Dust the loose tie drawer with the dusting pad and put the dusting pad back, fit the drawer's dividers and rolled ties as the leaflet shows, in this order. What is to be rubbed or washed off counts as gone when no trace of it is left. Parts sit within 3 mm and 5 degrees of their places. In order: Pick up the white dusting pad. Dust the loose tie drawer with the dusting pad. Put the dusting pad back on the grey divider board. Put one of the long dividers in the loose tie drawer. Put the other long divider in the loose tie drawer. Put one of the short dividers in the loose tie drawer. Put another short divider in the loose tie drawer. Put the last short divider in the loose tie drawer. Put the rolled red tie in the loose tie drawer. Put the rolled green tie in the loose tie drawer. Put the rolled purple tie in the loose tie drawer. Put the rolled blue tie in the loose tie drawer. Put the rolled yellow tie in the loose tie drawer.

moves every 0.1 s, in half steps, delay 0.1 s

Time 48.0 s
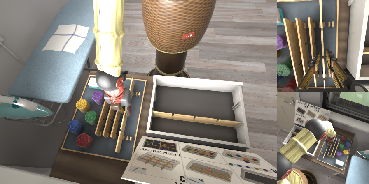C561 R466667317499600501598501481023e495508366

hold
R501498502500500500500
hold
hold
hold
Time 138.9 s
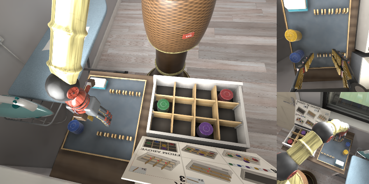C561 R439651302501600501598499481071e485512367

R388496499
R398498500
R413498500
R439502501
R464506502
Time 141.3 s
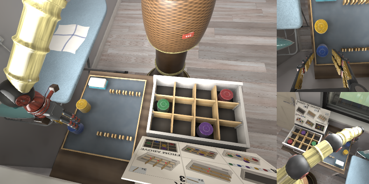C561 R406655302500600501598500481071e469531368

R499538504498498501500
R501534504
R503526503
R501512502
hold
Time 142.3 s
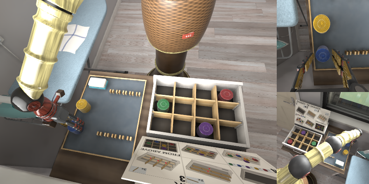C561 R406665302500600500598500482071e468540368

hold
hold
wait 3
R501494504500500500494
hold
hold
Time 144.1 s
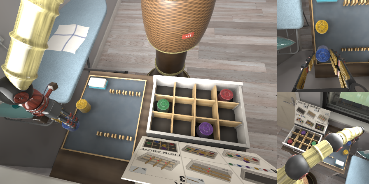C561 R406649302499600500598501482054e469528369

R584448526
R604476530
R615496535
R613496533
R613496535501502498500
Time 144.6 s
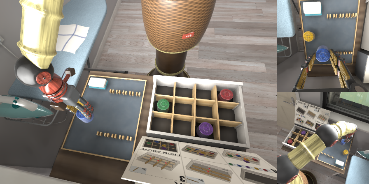C561 R427640308499600500598501482054e480506372

R613496535
R613496535
R611496534
R613498535
R613496535
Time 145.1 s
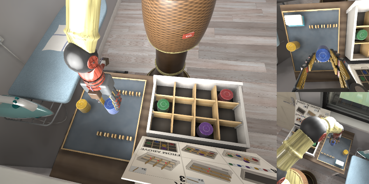C561 R455640316499600500598501481054e495492375

R613496535
R611496534
R611498534
R611496532
R611496532
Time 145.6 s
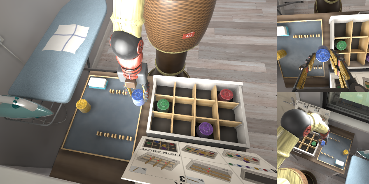C561 R487641324499600500598501481054e510484378

R611496532
R613498535
R611496534
R611496534
R609498534
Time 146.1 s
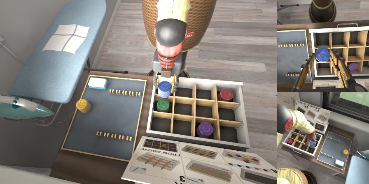C561 R515640332499600500598501481054e525478380

R600500529501500498500
R586502525
R560506517
R532512511
R512512503
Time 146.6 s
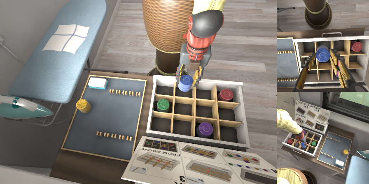C561 R536641338499600500598501481054e539476382

R502508501
R500502500
hold
hold
hold
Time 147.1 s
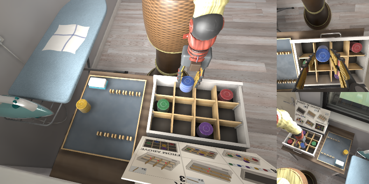C561 R538644339500600500598500481054e539478381

hold
R498498501
R496500501
hold
hold
R499496502
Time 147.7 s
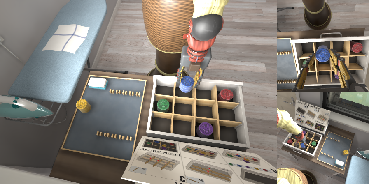C561 R537644338500600500598500481054e539478380

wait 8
R501512502
R501530502
R501548504
R499554502
R499550502499500502500
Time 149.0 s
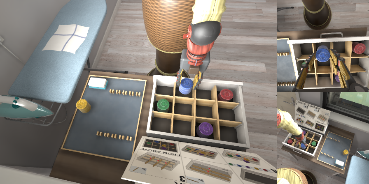C561 R538650339500600500598500481054e539483376

R499540502
R501530504
R500524506
R499520502
R500518500
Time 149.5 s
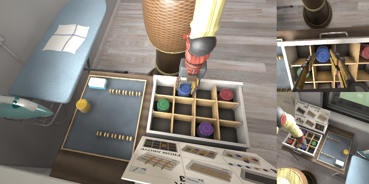C561 R538661339499600500598501481054e540491370

R499512502
hold
hold
R499498502500500500510
R499498502500500500503
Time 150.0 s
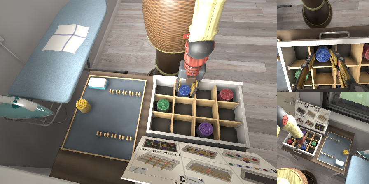C561 R538664339499600500598501481054e539494369

hold
hold
hold
hold
hold
R499482502
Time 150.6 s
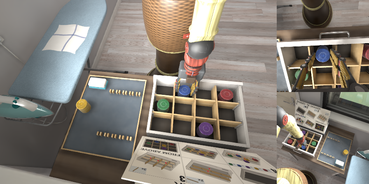C561 R538664339499600500598501481057e539494369

R498464501
R492444500
R479436502500500500513
R447446497
R414468496
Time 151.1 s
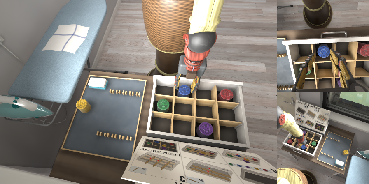C561 R536655339499600500598501481058e538486374

R392486492
R384494489
R384498491
R387500494
R390498493
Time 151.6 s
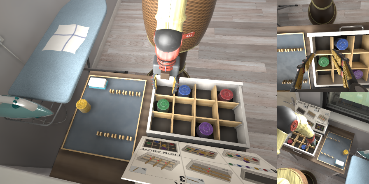C561 R510651337500600500598500481071e522485376

R390496493
R388496492
R388498492
R390498493
R390498493502498501500
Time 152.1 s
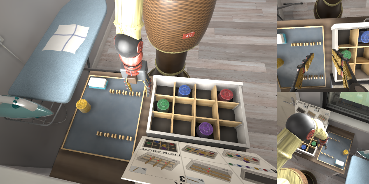C561 R484651335500600500598500481071e505488378

R390496493
R390496493499500502500
R390496493
R390496493
R390496493
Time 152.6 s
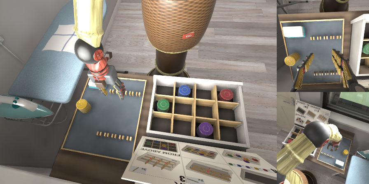C561 R452651332501600501598499482071e489495379

R390496491
R392496492
R393498494
R406498495
R422500496
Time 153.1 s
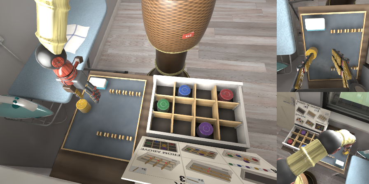C561 R424651330501600501598499482071e475505381

R447504497
R469508499
R487510500
R496504501
R501500502
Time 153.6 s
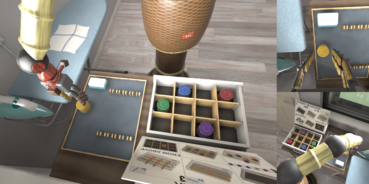C561 R410653329500600501598500482071e468512381

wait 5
R503496503
hold
R503496503
hold
hold
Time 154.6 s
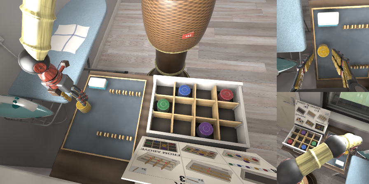C561 R411654329500600501598500482071e468512381

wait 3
R503508503
R505520504
R505534504
R504538501
R504536501
R501528502
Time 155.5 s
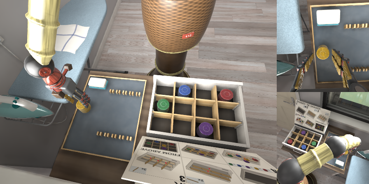C561 R411660329500600501598500482071e467517379

R501512502
R503502505
hold
R501494502498500499480
hold
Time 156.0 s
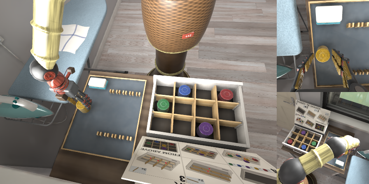C561 R411665329500600501598500482071e467520379

hold
hold
hold
hold
hold
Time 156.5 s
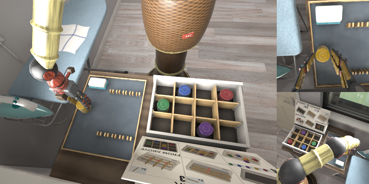C561 R411665329500600500598500482059e467520379

hold
hold
R501496502500500500494
hold
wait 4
R503478503
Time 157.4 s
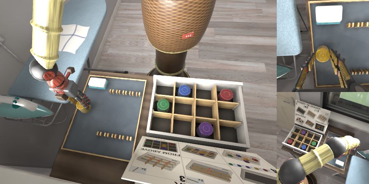C561 R411665329500600500598500482054e467520379

R503456503
R501424502
R506406502
R525402499
R553414497502500501500
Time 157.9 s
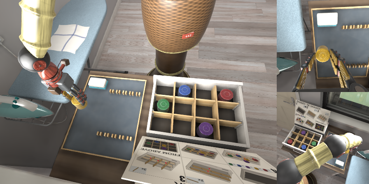C561 R412649329500600500598500482054e469510381

R583446495
R605476491
R615496490
R615498490
R613496491
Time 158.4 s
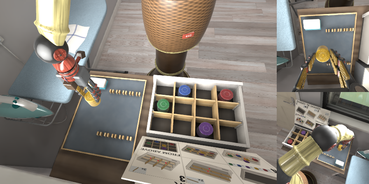C561 R435641326499600500598501482054e482495381

R614496494
R615494492
R615496492
R615496490
R615498492
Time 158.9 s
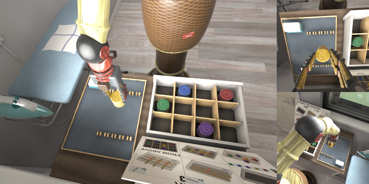C561 R465641323499600501598501482054e498488378

R614496489
R615496492
R615496490
R614496489
R615496492
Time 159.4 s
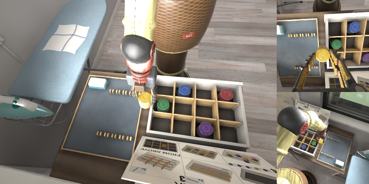C561 R494641320499600501598502482054e514484376

R614496489
R615496490
R615496492
R615496492
R615496490
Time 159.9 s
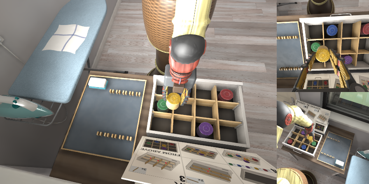C561 R520641317498600500598502482054e530483373

R615496490
R612496489
R600498492
R586500492
R557508496
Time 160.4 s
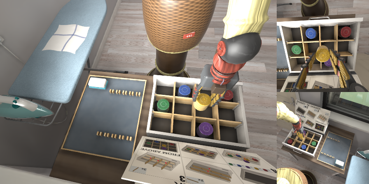C561 R551641314498600500598502482054e546483372

R532512497
R511512499
R501506498
R498502501
hold
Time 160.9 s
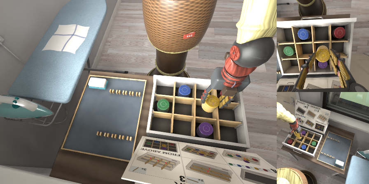C561 R557644313499600500598501482054e551486370

hold
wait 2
R498498501
R496498501
hold
R496496501
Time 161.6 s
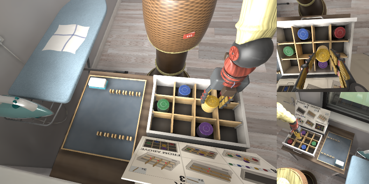C561 R557644313499600500598501482054e551486370

hold
hold
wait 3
R498512501
R496528501
R496546501
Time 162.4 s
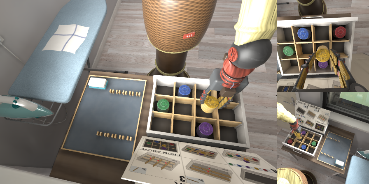C561 R557646313499600500598501482054e551487369

R498554499
R498552501
R499540504
R499528504
R499522504
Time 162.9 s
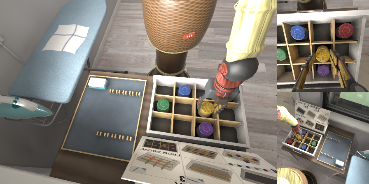C561 R556659313499600501598501482054e551496363

R497522503
R498520501
R500510500
R499502502
hold
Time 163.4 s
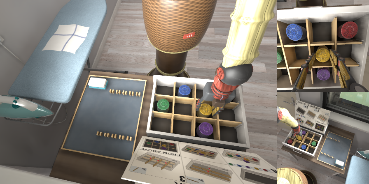C561 R556664313499600500598501482054e552501361

hold
R499496502500500500510
R500496500500500500503
hold
hold
hold
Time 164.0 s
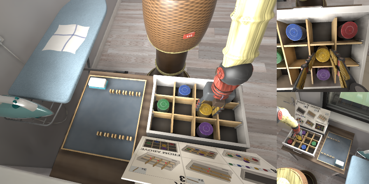C561 R556664313499600500598501482054e552501361

hold
hold
hold
R499482502
R499466502
R499446504
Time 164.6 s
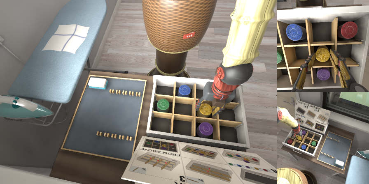C561 R556664313499600500598501482057e552500361

R498432508
R501416519
R505408535502500501540
R509412557502500501540
R512420572502500501540
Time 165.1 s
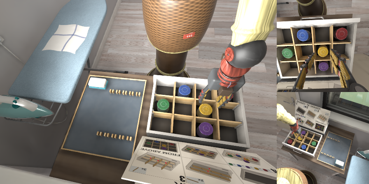C561 R557645316499600500598501482058e551486371

R513430585502500501540
R515432586502500499540
R513436583502500499540
R512442574502500501540
R508456559502500501540
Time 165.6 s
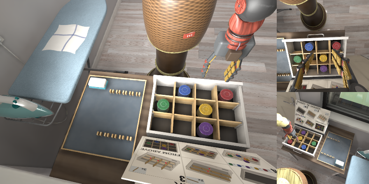C561 R561627336500600499598500482075e552468391

R505468541502500499540
R500482521502500499540
hold
hold
hold
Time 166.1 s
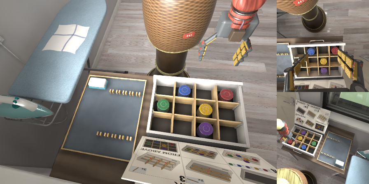C561 R562620345499600500598500482115e551462400

hold
hold
hold
hold
hold
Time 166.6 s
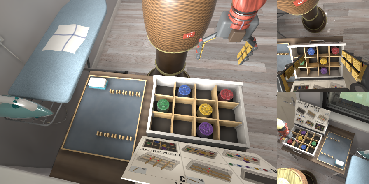C561 R562620345499600500598501482132e551462400

hold
hold
R499498504
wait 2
R498496501
hold
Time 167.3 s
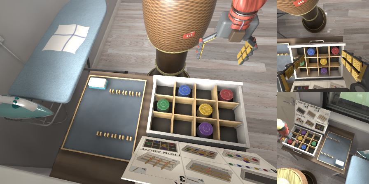C561 R562620345499600500598501482132e551462400

hold
hold
hold
hold
hold
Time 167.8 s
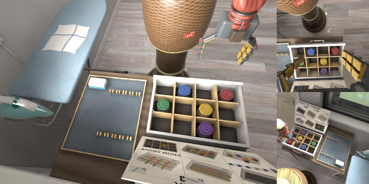C561 R562620345499600500598501482132e551462400

done
